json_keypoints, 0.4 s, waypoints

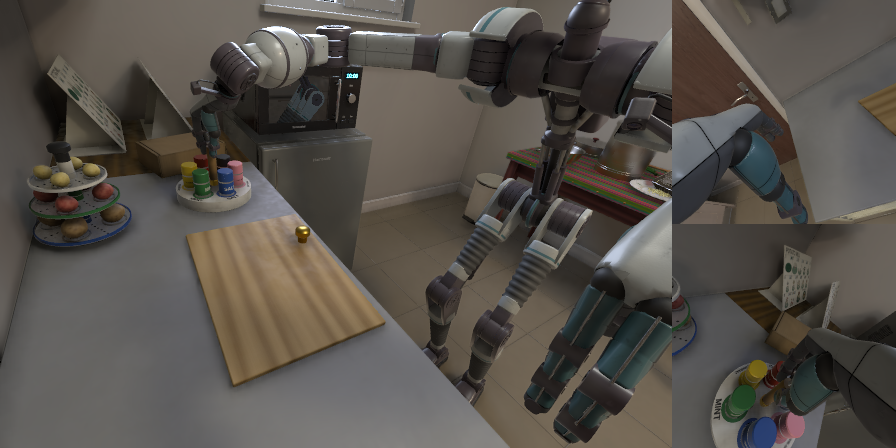R 733 -585 967, 2 1 -100, 14 -99 -1, 12, tips 22 41 153, 31 73 154, 6 75 154. L 722 319 1079, 0 0 -100, -100 0 0, 119, tips 22 14 152, 30 -130 154, 6 -130 154. Base. Camera 1030 312 1311, -56 -63 -53, -78 61 10
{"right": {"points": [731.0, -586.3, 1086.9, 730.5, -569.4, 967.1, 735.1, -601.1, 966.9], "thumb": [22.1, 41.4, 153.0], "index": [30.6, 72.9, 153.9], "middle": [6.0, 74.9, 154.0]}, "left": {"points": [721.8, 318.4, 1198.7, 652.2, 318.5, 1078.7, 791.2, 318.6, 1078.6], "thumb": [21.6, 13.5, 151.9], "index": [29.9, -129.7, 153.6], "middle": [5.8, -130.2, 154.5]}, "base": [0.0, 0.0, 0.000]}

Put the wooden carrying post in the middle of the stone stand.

{"right": {"points": [731.9, -586.4, 1085.9, 734.7, -569.2, 965.9, 729.5, -603.1, 965.8], "thumb": [22.5, 40.8, 153.0], "index": [30.9, 73.6, 153.9], "middle": [5.9, 75.5, 154.5]}, "left": {"points": [721.4, 318.1, 1198.8, 651.8, 318.2, 1078.9, 790.8, 318.2, 1078.8]}, "base": [0.2, -0.6, 0.000]}
